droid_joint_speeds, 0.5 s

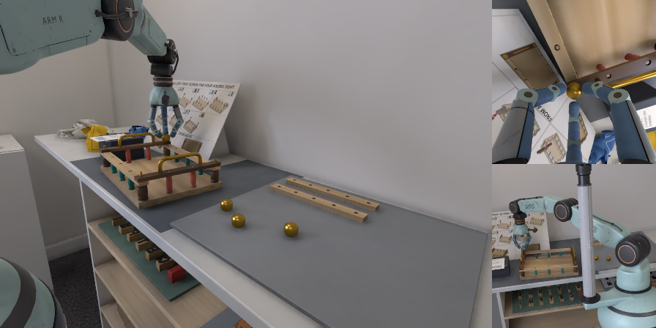R joints -42 61 37 -5 76 -80, 504 468 100, 0 1 -100, -54 84 0, 30, tips 0 -23 147, 20 12 147, -20 12 147. Torso joints 280. Base. Camera 33 -362 284, 69 66 -30, 70 -71 3

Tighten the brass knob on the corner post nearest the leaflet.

[0.00, 0.02, 0.00, -0.01, -0.01, -1.52, 0.79, 0.000, 0.000, 0.000, 0.000, 0.000, 0.000, 0.000, 0.000, 0.000, 0.000, 0.000, 0.000, 0.000]
